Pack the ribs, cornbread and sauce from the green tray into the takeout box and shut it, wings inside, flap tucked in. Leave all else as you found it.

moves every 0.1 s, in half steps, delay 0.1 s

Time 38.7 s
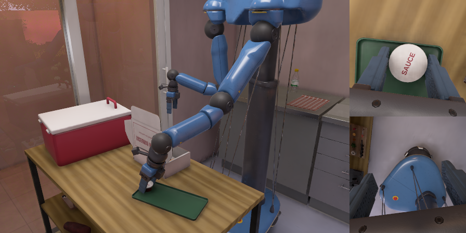C522 R497650663495600500536502593094e576614653 L470664479469593520556500583053e549589515

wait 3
L500500500500500500497
L500500500500500500496
hold
hold
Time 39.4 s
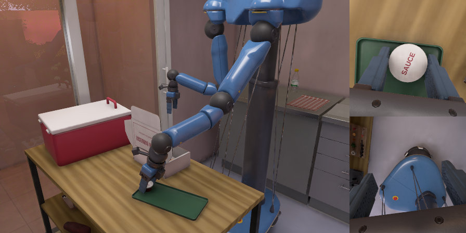C522 R497650663495600500536502593094e576614653 L470664479469593520556500583050e549589515

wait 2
R497496491498506501500 L500482500
R492490479493514504500 L505464497502500501500
R484482462486524506500 L529456481506504500500
R477476445479534508500 L558456467511506499500
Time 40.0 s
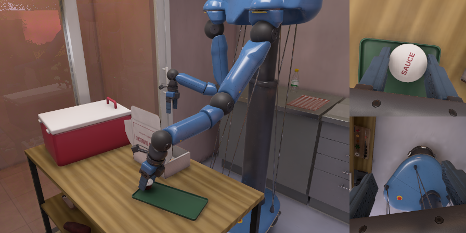C522 R495649660493600497542506590094e575614654 L471659479469593521556499583050e551591515

R470470433473540507500 L582462468513508500500
R467468428468544503500 L597472481510508501500
R468468426465544500500 L604478502506508502500
R470468426465542498500 L603478524501508502500
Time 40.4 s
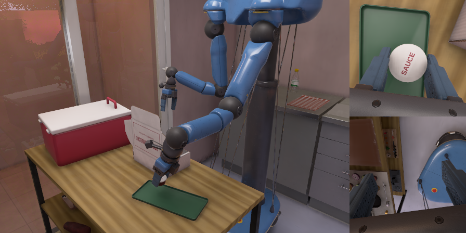C522 R489642645486597479567525569094e571615655 L490651473470591530560494580050e564598515

R473466429463542497500 L591478550496508505500
R475464430463542497500 L573478572494508505500
R479462431463540497500 L547476589493508504500
R481462432463540497500 L522478601491506503500
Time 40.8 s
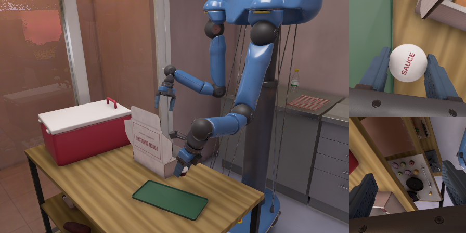C522 R483636631479590462584537540094e569615656 L507647483469591529564498576050e575607526

R483462432464542495500 L496480605491506502500
R482462434462542495500 L475480605494506500500
R482462434462540495500 L458482598496506499500
R480462434462538495500 L447484595496506499500
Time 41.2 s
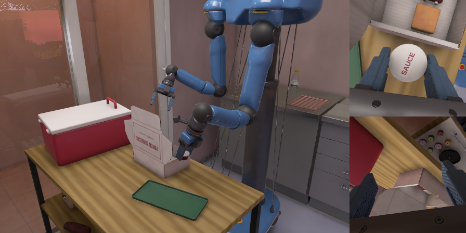C522 R479626614465576445592539496094e571615657 L506641508469592523568504573050e583613542

R478462433460538494500 L436488589499506498500
R478462435461538492500 L429490585501506498500
R475462436459536492500 L426494580503506497500
R475462436457532491500 L423500577503506497500
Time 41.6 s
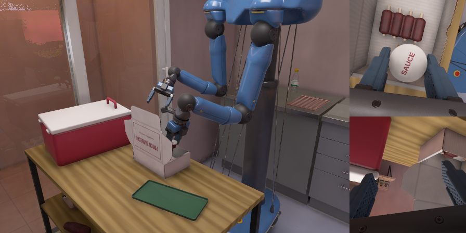C522 R474618599452561437587528460094e571615659 L492639527472593523571504570050e575611544

R476462439457528489500 L423508575503504497500
R477466445462524489500 L431516571505504497500
R483474459471516491500 L452520555
R491482474481508494500 L477520535502502501500
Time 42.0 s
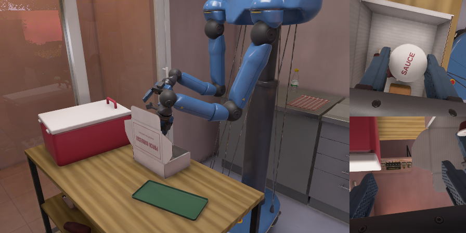C522 R469610586443546432578505438094e568615659 L476641543475593527574500567050e565608546

R499492489490504497500 L494512515
L499502504
hold
hold
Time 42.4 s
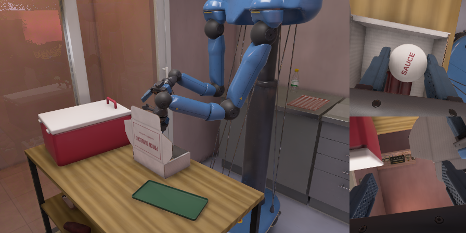C522 R468609584442542430577500436094e568615659 L474644546476593527574500567050e564608547

L500514500
L502530499
L502550499
R500498500 L500564500
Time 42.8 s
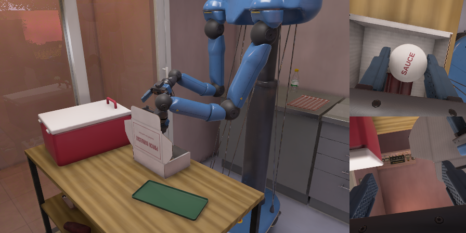C522 R468609584442542430577500436094e568615659 L474648546475593527574500567050e566609547

L502564501
L502554501500500500512
L500538500
L500522500
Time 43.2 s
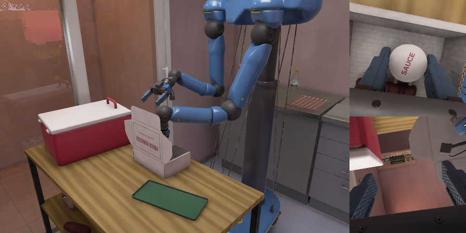C522 R468609584442542430577500436094e567615659 L475660546476593527574500567050e567609547

L500510500
hold
hold
hold
